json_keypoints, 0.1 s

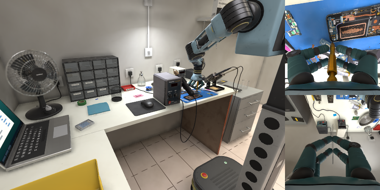R 473 -220 1169, 57 0 -82, 0 100 0, 0, tips 19 -7 130, 19 6 130, -19 9 130, -19 -7 131. L 463 -38 788, 0 0 -100, 14 99 0, 13, tips 19 15 109, 19 -14 109, -19 -14 109, -19 14 108. Base. Camera -331 857 1214, 82 -42 -39, -46 -89 -2
{"right": {"points": [403.9, -220.0, 1267.5, 472.6, -229.8, 1169.1, 472.6, -209.8, 1169.2], "thumb": [18.5, -7.0, 130.5], "index": [18.6, 6.2, 130.4], "middle": [-18.6, 8.6, 130.5], "ring": [-18.6, -7.1, 130.6]}, "left": {"points": [463.6, -37.7, 907.6, 465.5, -21.2, 787.6, 460.7, -53.9, 787.6], "thumb": [18.6, 14.8, 108.7], "index": [18.6, -14.5, 109.1], "middle": [-18.6, -14.2, 109.2], "ring": [-18.6, 14.1, 108.5]}, "base": [0.0, 0.0, 0.000]}

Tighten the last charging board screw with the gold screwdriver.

{"right": {"points": [404.4, -219.9, 1267.4, 473.1, -229.7, 1169.0, 473.0, -209.7, 1168.9], "thumb": [18.5, -4.6, 129.0], "index": [18.6, 3.1, 129.3], "middle": [-18.6, 4.5, 128.7], "ring": [-18.6, -3.0, 128.8]}, "left": {"points": [463.4, -37.1, 905.2, 465.4, -21.3, 785.2, 460.9, -52.6, 785.1], "thumb": [18.6, 12.3, 108.7], "index": [18.6, -12.0, 109.1], "middle": [-18.6, -11.7, 109.3], "ring": [-18.6, 12.2, 109.0]}}
